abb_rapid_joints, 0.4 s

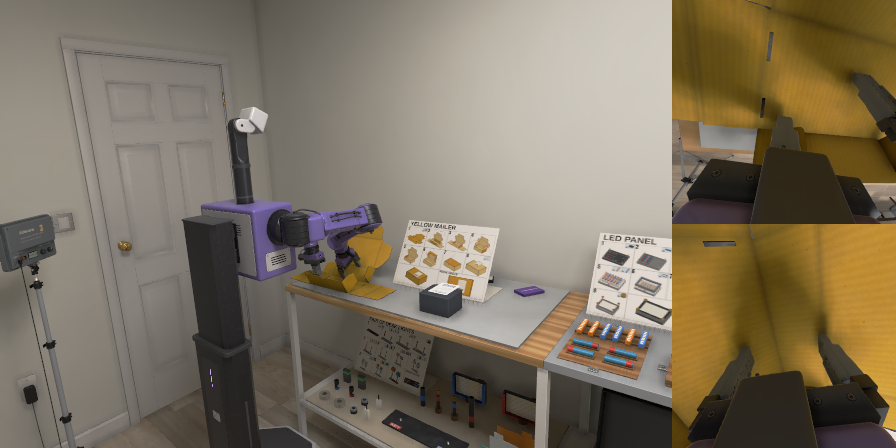R joints 92 20 64 92 -105 -63 14, 578 -27 49, 49 8 -87, 87 1 50, 93. L joints 86 36 73 108 -81 -76 97, 455 74 41, 9 -12 -99, 1 -99 12, 0. Torso joints 803. Base. Camera -809 -1256 655, 71 67 -20, 68 -73 -6
T_ROB_R: MoveAbsJ [91.8,19.7,63.6,91.6,-104.9,-63.1,14.1], vmax, fine, tool0;
T_ROB_R: g_MoveTo 92.7;
T_ROB_L: MoveAbsJ [86.0,36.3,72.6,107.8,-81.4,-75.7,96.8], vmax, fine, tool0;
T_ROB_L: g_MoveTo 0.0;
Set_torso [803.5];
Set_base [0.0,0.0,0.0];

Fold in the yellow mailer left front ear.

T_ROB_R: MoveAbsJ [91.1,19.6,63.2,91.4,-106.6,-62.4,14.8], vmax, fine, tool0;
T_ROB_R: g_MoveTo 94.0;
T_ROB_L: MoveAbsJ [86.3,47.5,77.1,108.6,-75.2,-71.7,82.5], vmax, fine, tool0;
